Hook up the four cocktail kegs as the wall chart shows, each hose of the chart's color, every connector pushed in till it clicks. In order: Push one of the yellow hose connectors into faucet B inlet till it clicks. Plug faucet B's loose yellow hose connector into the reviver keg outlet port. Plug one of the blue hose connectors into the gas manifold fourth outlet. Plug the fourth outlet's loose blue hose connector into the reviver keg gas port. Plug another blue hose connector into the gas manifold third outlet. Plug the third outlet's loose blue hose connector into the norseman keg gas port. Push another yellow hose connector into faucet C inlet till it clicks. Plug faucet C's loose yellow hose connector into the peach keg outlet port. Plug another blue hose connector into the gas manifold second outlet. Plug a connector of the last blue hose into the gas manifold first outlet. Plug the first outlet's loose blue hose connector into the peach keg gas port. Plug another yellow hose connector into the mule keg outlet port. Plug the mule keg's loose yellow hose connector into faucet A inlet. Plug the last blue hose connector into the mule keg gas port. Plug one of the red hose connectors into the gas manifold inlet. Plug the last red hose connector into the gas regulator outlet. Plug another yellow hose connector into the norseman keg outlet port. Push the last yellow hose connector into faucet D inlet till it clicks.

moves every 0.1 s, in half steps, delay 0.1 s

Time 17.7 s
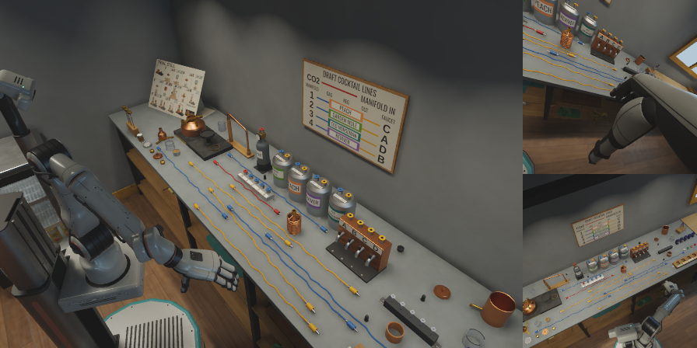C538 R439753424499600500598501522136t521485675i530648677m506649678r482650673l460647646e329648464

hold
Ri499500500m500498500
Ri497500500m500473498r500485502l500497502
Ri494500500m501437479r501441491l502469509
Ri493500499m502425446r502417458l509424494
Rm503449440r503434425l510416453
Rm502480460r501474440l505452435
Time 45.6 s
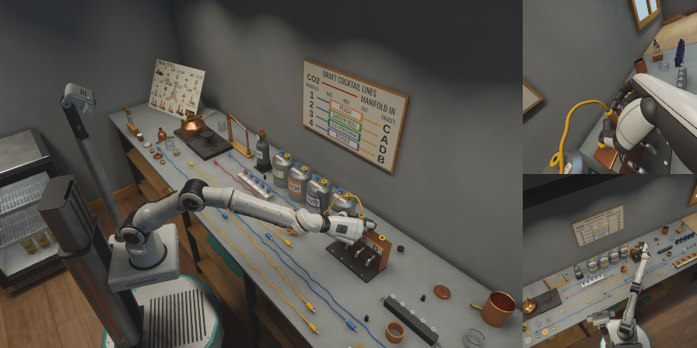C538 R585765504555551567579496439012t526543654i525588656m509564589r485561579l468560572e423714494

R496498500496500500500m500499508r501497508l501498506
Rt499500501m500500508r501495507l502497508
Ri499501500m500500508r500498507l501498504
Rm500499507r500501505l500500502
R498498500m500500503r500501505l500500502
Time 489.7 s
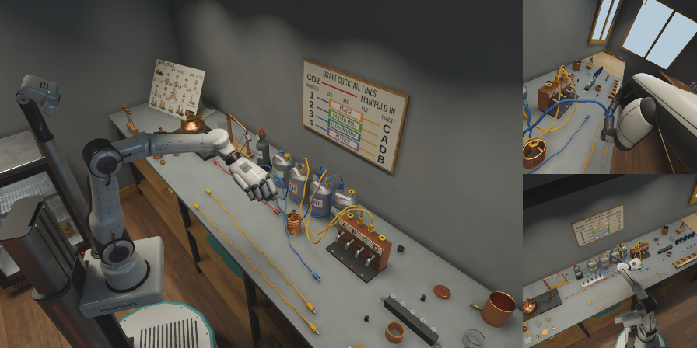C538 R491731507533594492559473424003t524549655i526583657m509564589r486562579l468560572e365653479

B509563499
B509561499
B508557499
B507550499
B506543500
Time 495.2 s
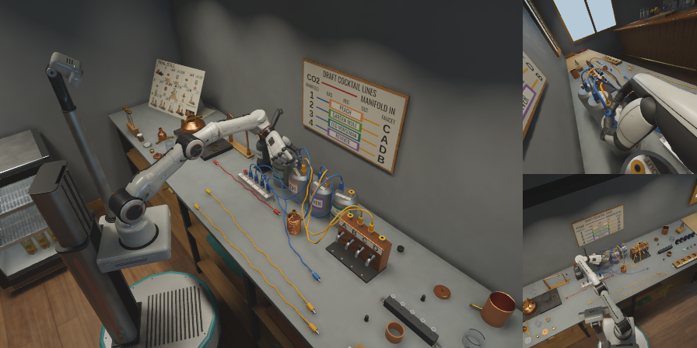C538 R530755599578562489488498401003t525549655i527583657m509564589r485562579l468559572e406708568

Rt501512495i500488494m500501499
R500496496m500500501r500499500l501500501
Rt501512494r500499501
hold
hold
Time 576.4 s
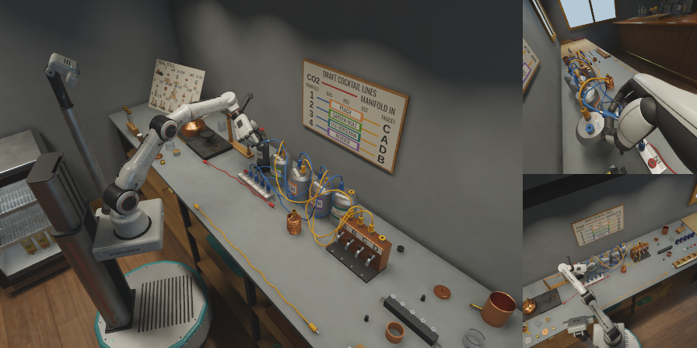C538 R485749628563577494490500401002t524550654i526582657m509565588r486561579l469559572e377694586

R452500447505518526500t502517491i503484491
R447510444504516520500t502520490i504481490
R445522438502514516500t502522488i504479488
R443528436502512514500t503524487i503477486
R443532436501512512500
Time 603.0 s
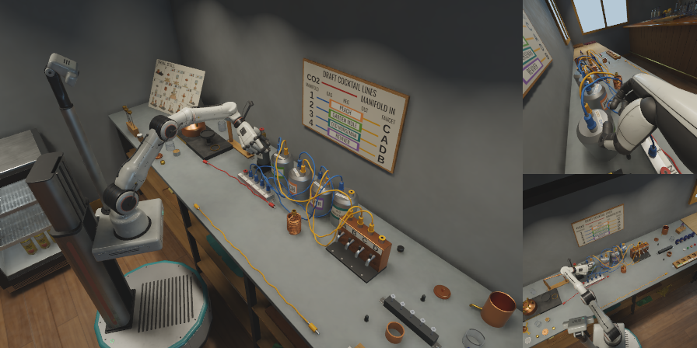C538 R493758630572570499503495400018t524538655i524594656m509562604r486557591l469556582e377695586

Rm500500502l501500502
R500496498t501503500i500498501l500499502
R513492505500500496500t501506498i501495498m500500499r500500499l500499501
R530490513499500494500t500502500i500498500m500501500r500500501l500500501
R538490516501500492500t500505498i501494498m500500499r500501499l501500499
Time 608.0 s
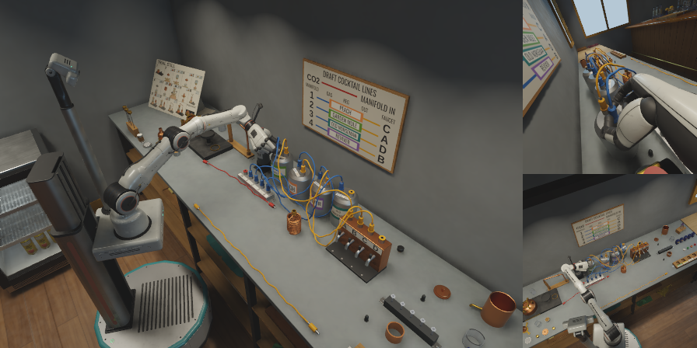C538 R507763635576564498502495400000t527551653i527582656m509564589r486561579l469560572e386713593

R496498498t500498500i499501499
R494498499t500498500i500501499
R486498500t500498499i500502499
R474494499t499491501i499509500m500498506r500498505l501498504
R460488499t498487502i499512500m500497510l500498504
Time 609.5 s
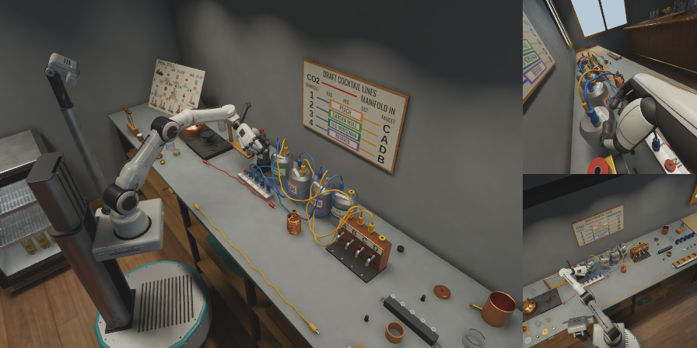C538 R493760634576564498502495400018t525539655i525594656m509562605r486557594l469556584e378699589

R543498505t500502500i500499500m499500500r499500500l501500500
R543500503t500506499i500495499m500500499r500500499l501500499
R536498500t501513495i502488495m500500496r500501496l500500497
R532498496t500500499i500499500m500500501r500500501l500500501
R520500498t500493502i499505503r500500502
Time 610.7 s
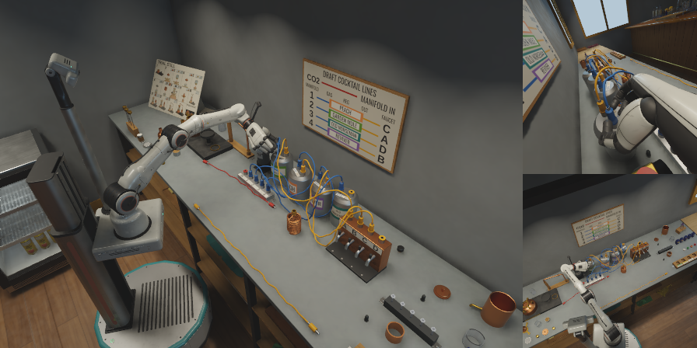C538 R506761635576564498502495400014t524541655i525592657m509562605r486557594l469556585e385710592

R500496498i500495500
Rt500502500i501495500
R502498498t500502500i501495500
Rt500502500i500499499
R502498498t500503500i500501499
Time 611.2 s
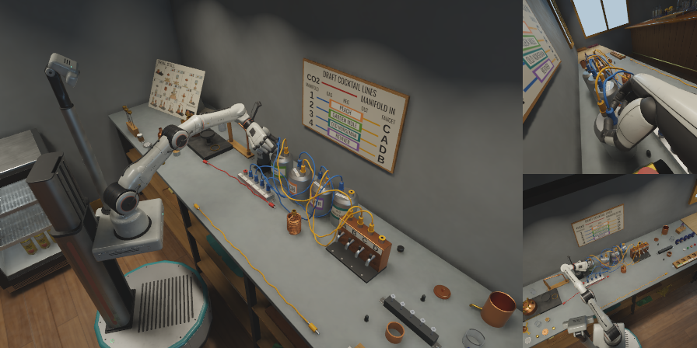C538 R506761635576564498502495400006t524547654i525586657m509562605r486557594l470556585e385711592

Rt500503500
R498500496t500504500
R498508496t500499500
R498518496t501510495i502489495m500500498r500500498l501500498
R498526496t503522488i504478488m500499495r500500496l501500496
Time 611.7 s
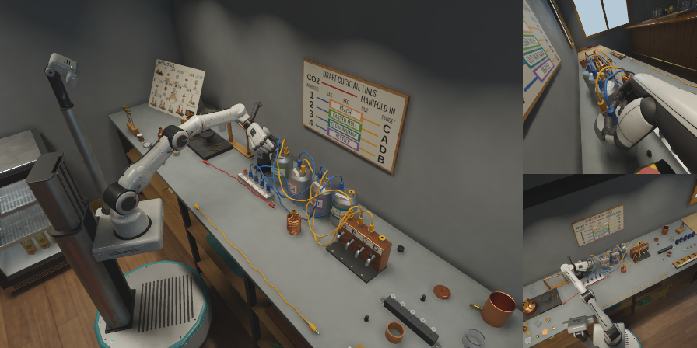C538 R506762635576564498502495400004t525549655i526587656m509562605r486557594l470556585e385712592

R498528496t504530483i505472483r500500496
R498536496m500500495r500500496l501501496
R496544498m500500495r500500496l501501496
Ri504474486m500500496r500501496
R492538501m500500496r500501496l500501497
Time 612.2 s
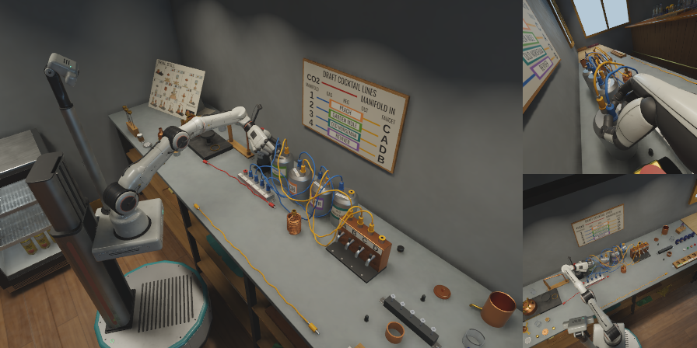C538 R507765635577563499502495400000t529552651i527584653m509561597r486557587l470557578e386713593

R492538503m500500496r500501496l500501497
Rm500500496r499501496l500501497
R492538501m500501497r499501497l500501497
R492538499
R490538497m500502498r500502498l500501498
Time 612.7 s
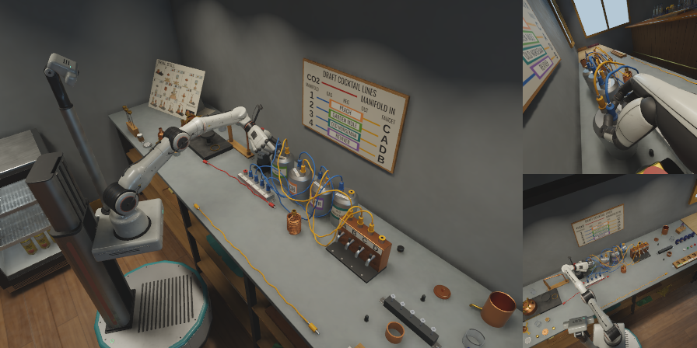C538 R508765635577564499503495400000t529553652i527584653m509562591r486558581l469559573e386714592

R487538495
R486538500
R486540504
R488540503
R490536501
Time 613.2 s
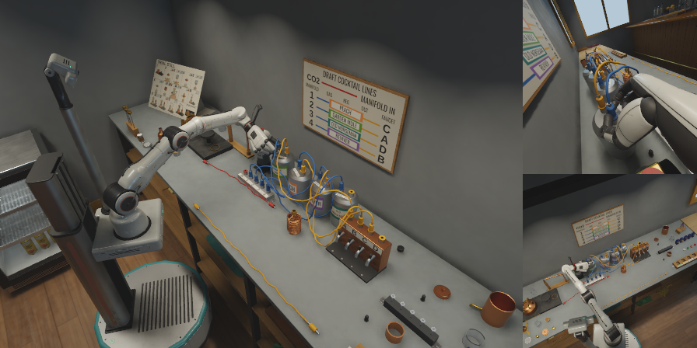C538 R507764635577564499503495400000t529552652i527584653m509563590r486560580l469559572e386713592

R492518501
R492498501
R494496501
hold
R492498499
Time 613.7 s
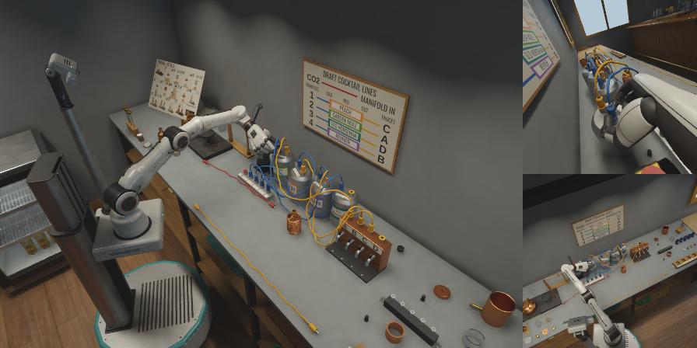C538 R507764635576565498502494400000t527553653i526584654m509563590r486560580l469559572e386713592

hold
hold
R496500500t501515493i503485493
R498498498t501500500i500499500
R498498498t500499500i499500500
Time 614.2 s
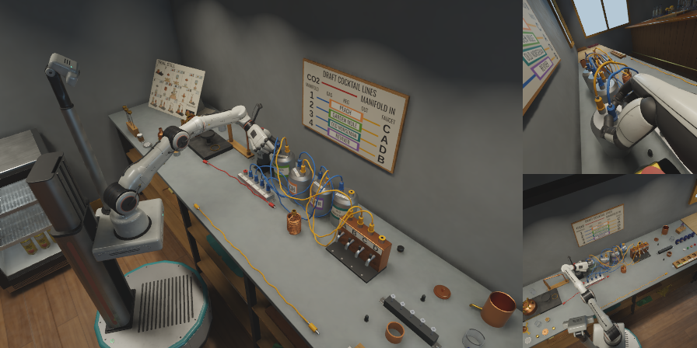C538 R507763635577564498502495400001t528552653i527584655m509563590r486560580l469559572e386713592

Rt499499499i499501499
R490498499t499499499i500500499
R486494500t499494500i500504500m500499503r500499502l500499502
R475492497t498490501i499508501m500499508r500499505l501498505
R461490496t498491501m500498510r500499505l500498504
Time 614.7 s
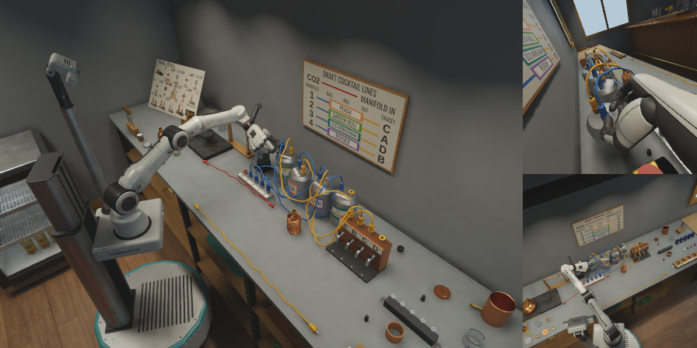C538 R505763635577564498502495400007t527547653i525588655m509563592r486559581l469559573e384710592

R441484493t498494501i499504501m500499510r500498509l501498507
R426484490m500500507l500499505
R449490490m500501504r500499506l500500504
Rr500500503l501500502
Rm500500501r500500502l501500502
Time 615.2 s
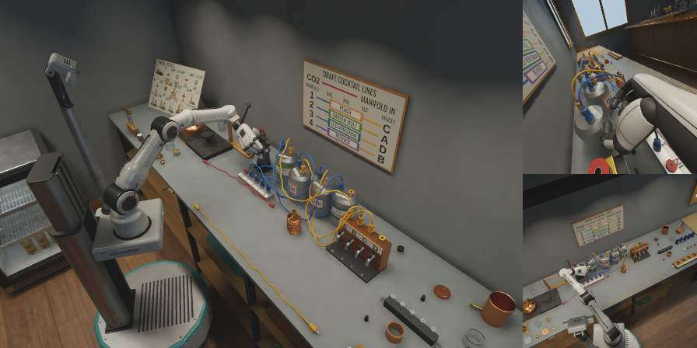C538 R492760634577564499503495400018t524539654i524594656m509562604r486557592l469556582e377697589

Rm500500501l501500502
Rl500500502
Rl500499502
R491490495498500500500
R476478487494496499500
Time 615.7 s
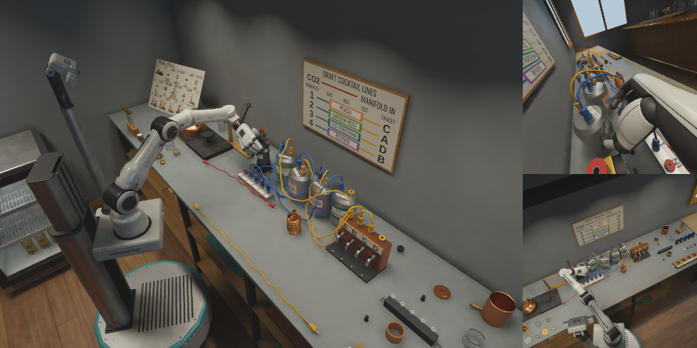C538 R492760633576564498502494400018t524539654i524594656m509562605r486557593l469555585e377697589

R468472479486492500500
R469478475478488498500
R473492477472486497500
R473500477468486498500
R475504479468486498500
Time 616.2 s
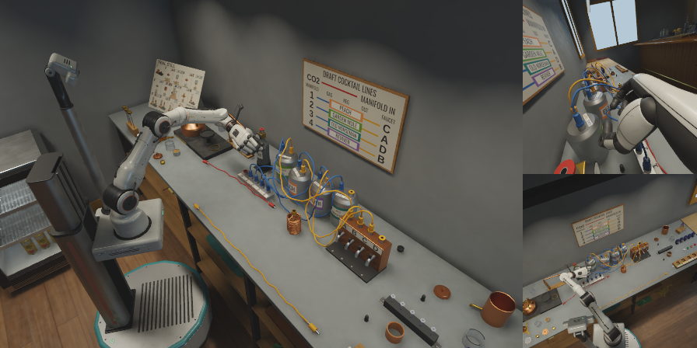C538 R484756628578562493514473405018t524539654i524594656m509562605r486557593l469555585e370688585

R478506480466484498500
R480508484466484498500
R478510486468484498500
R479512488467484496500
R479510492467484496500
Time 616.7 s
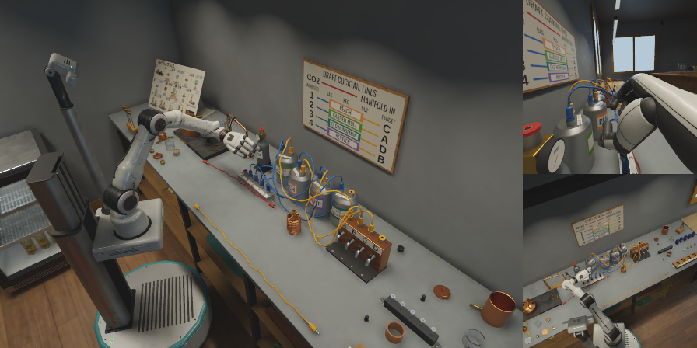C538 R479758624581558487527445421018t524539654i524594656m509562605r486557593l469555585e367685584

R479510494468484498500
R478508498468484498500
R474508503468484498500
R472510505468484498500
R473508509467484496500
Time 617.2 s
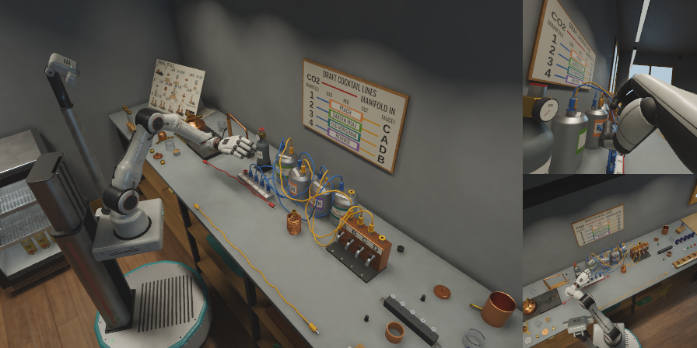C538 R473761624584551483537423448018t524539654i524594656m509562605r486557593l469555585e365684584

R472504515467484496500
R466502524468482498500
R463500528468482498500
R461498533468482498500
R460494541470482497500
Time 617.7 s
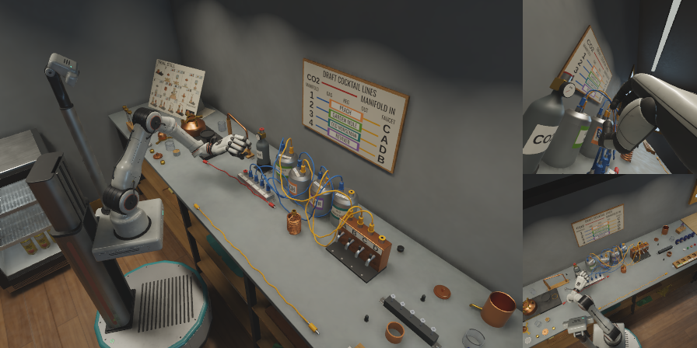C538 R464761631588544483541411481018t524539654i524594656m509562605r486557593l469555585e361683585

R457492547470484497500
R454490554468482498500
R452488558468482498500
R450488560470482497500
R449488566468482500500
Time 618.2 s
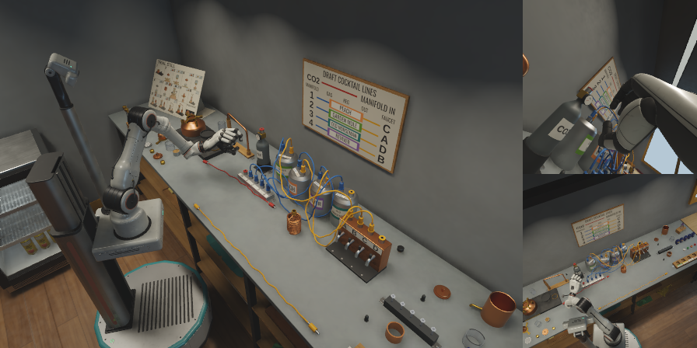C538 R452759646592537485539409516018t524539654i524594656m509562605r486557593l469555585e355682587

R449484568468482500500
R450482570470480499500
R450484572470480499500
R453486568470480499500
R455486563468480500500
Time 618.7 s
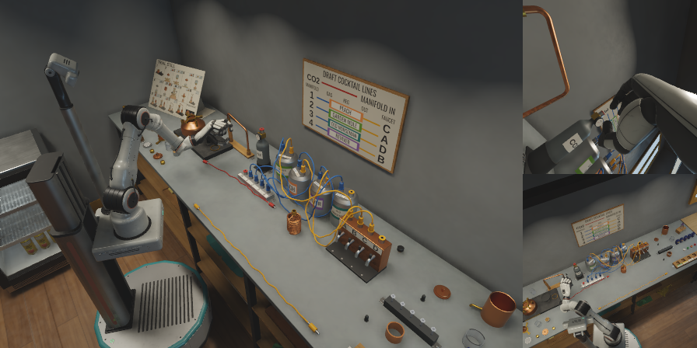C538 R438755666594532491532419548018t524539654i524594656m509562605r486557593l469555585e348680587

R456488559468480500500
R460490555470480499500
R463492550470480499500
R467492546470480499500
R468494542470480501500
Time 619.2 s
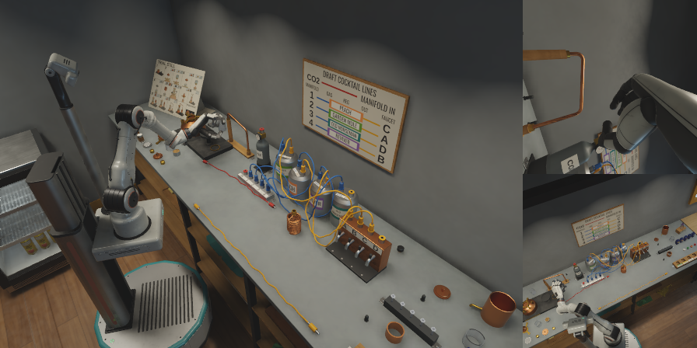C538 R428753682596528498520438576018t524539654i524594656m509562605r486557593l469555585e344677584

R470496540468480502500
R472498537468480502500
R472498535470480499500
R471498531470480499500
R473498529468480502500
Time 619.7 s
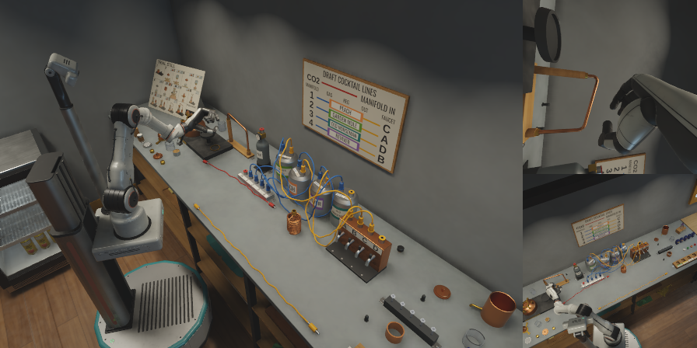C538 R419753693596527506505464593018t524539654i524594656m509562605r486557593l469555585e342674580

R471498529468480502500
R469498530470480501500
R471496527472482501500
R473496525476486501500
R476496519480488500500
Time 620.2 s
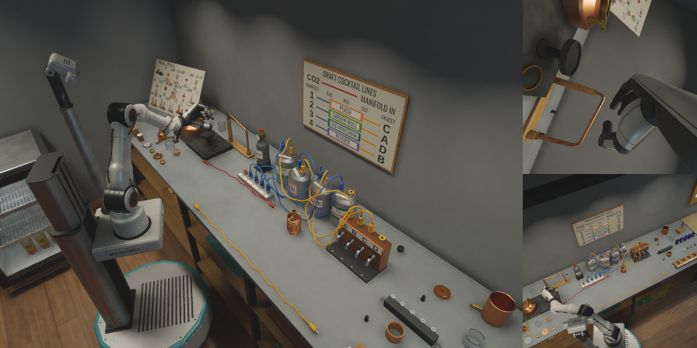C538 R412753702595530513489492599018t524539654i524594656m509562605r486557593l469555585e340671577

R480496516484490500500
R487496510490494501500
hold
R500498498500498502500
hold
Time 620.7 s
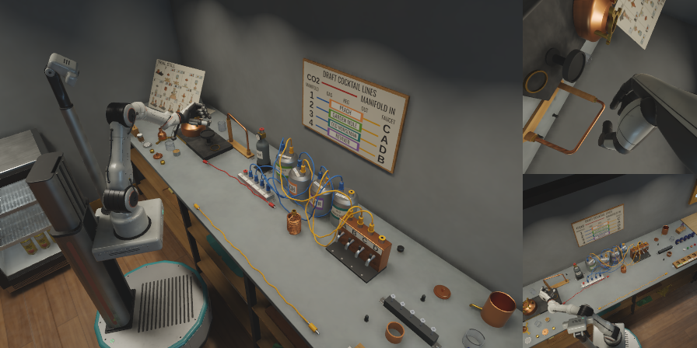C538 R408753705594531515484500599018t524539654i524594656m509562605r486557593l469555585e339671577

hold
B501498500
B504492500
B507484500
B511476500
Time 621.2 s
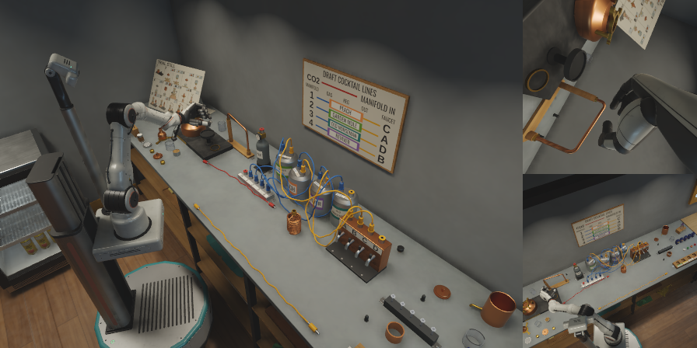C538 R411753702594531515484500599018t524539654i524594656m509562605r486557593l469555585e342671573

B515468500
B519461500
B522454500
B524449500
B525445500
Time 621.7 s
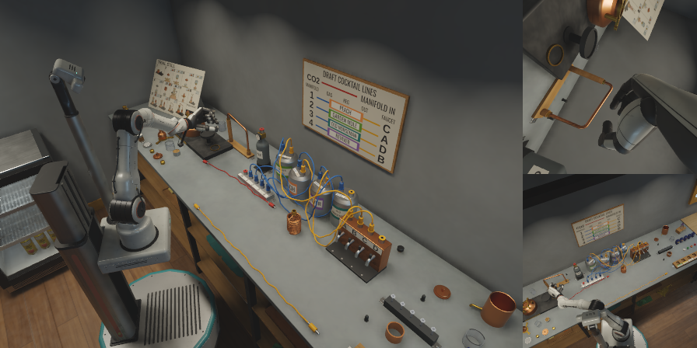C538 R425753682594531515484500599018t524539654i524594656m509562605r486557593l469555585e356671554

B527442500
B528440500
R500498498 B529438500
B530436500
B530438500
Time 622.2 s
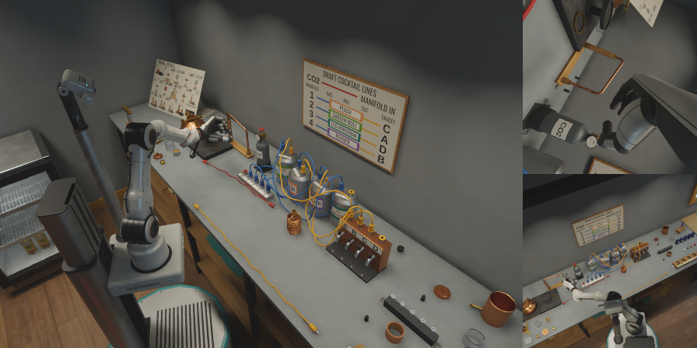C538 R447753653594531515484500599018t524539654i524594656m509562605r486557593l469555585e378671524

B528441499
B526444499
B524447500
B523452500
B520458500
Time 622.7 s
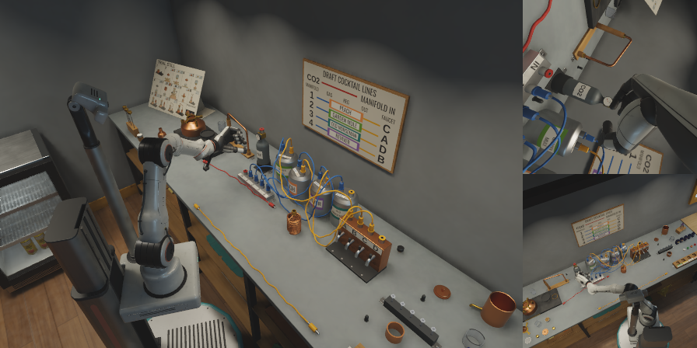C538 R467752626594531515484500599018t524539654i524594656m509562605r486557593l469555585e398671498

B516465500
B512473500
B509481500
B506488500
hold
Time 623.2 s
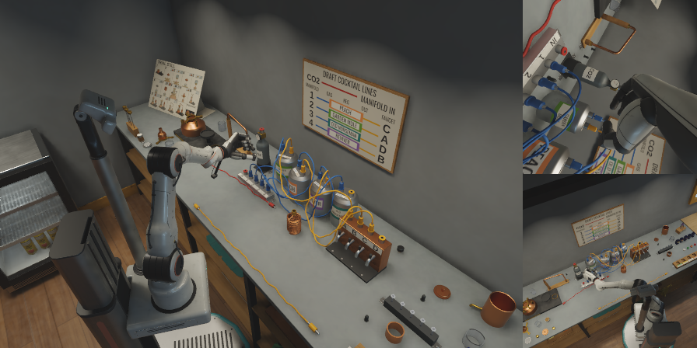C538 R476753614594531515484500599018t524539654i524594656m509562605r486557593l469555585e407671486

hold
hold
hold
hold
hold
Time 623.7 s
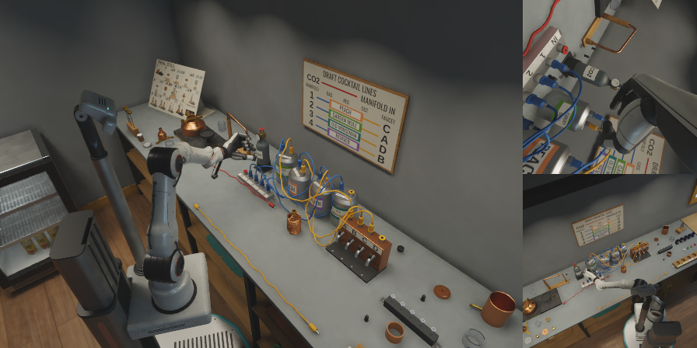C538 R476753614594531515484500599018t524539654i524594656m509562605r486557593l469555585e407671486

hold
R519498504502500500500
R539496510504500500500
R563498505504496500500
R575496502506494501500
R569496526502496502500
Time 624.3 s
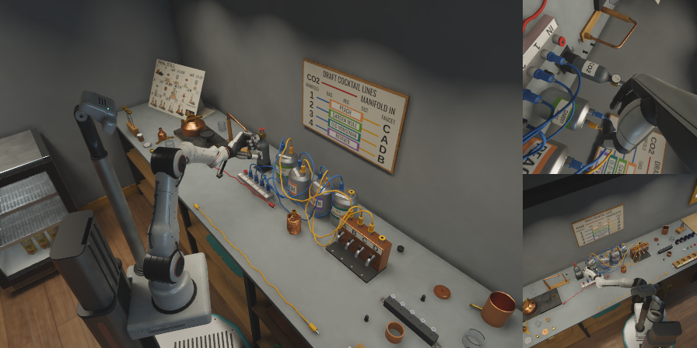C538 R486752616594531517483498599018t524539654i524594656m509562605r486557593l469555585e412673487

R551494563498500500500
R537496574496502498500
R531498565498502498500
R531498541500500498500
R529500523500500498500
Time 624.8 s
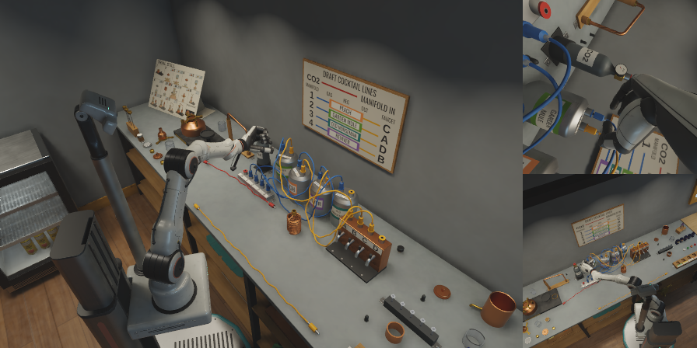C538 R499752631594531515485500599018t524539654i524594656m509562605r486557593l469555585e418683499

R517498508
hold
hold
hold
R500472498
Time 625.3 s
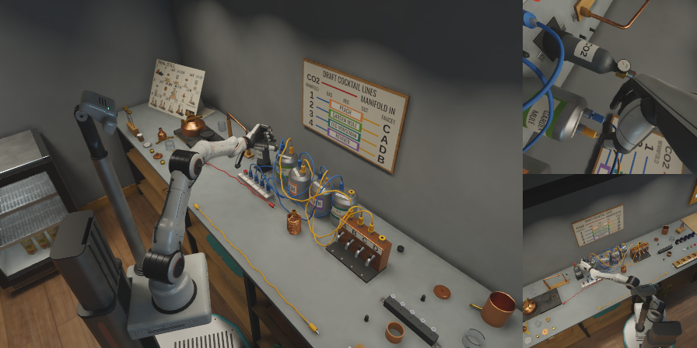C538 R503753633594531515484500599018t524539654i524594656m509562605r486557593l469555585e419685501

R500446498
R498432498
R498438496
R498436498
R500440496
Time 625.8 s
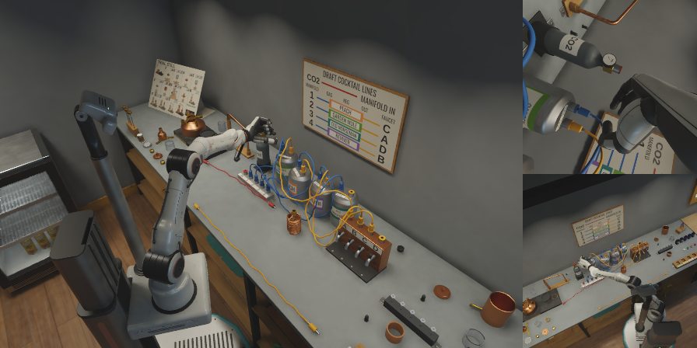C538 R503739633594531515484500599018t524539654i524594656m509562605r486557593l469555585e418681497

R500460498
hold
R498500498
R498498496500500500500
hold
